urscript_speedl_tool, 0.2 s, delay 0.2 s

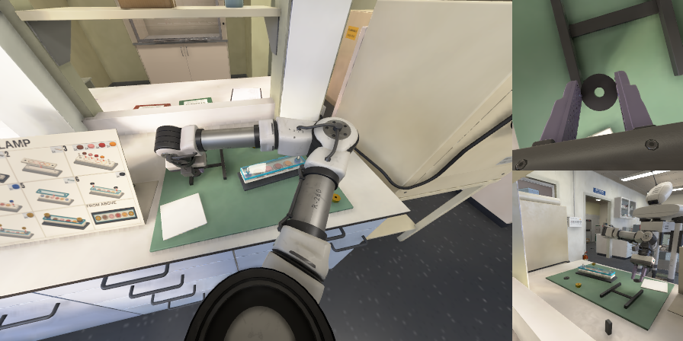R -219 438 432, -9 88 46, 98 0 18, 34. Base. Head 3 46. Camera 518, 0 71 70, 100 0 0

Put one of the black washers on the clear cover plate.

speedl(in_tool([0.027, 0.150, -0.024, -0.37, -0.04, 0.67]), a=5)
rq_move(199)
set_base([0.000, 0.000, 0.00])
set_head([0.00, 0.00])
